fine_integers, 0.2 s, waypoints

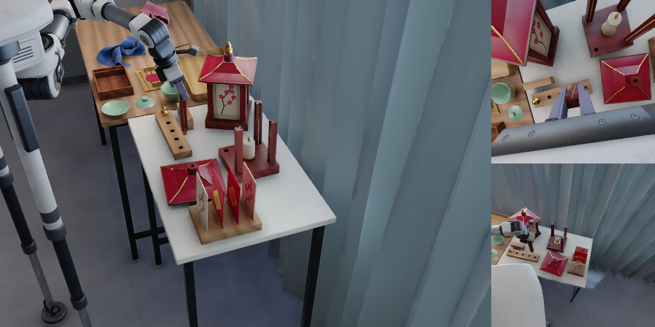R 614 -150 208, 29 -14 -95, -44 -90 0, 19. Camera -260 -1274 1090, 55 54 -63, 71 -71 1
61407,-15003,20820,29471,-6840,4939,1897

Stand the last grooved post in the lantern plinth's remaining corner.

63175,-19448,22097,29398,-6981,4993,0
